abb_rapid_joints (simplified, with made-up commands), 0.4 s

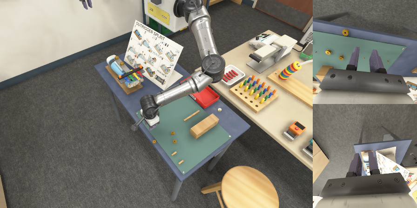R joints 134 74 -124 127 -76 91 -41, 380 -360 341, 0 0 -100, -100 -1 0, 20. L joints 68 62 -88 83 82 -72 18, 525 460 72, -1 0 -100, -7 -100 0, 30. Torso joints 357. Base. Camera 817 871 927, -38 -46 -80, -77 64 -1
T_ROB_R: MoveAbsJ [133.9,73.8,-123.8,126.6,-75.7,90.6,-41.2], v10, fine, tool0;
T_ROB_R: g_MoveTo 20.4;
T_ROB_L: MoveAbsJ [67.9,61.7,-87.6,83.1,81.6,-72.1,18.3], v10, fine, tool0;
T_ROB_L: g_MoveTo 29.8;
Set_torso [357.3];
Set_base [0.0,0.0,0.0];

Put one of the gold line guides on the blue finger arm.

T_ROB_L: MoveAbsJ [65.9,56.5,-85.9,64.4,84.9,-70.2,3.8], v200, fine, tool0;
Set_base [-0.2,0.0,0.0];
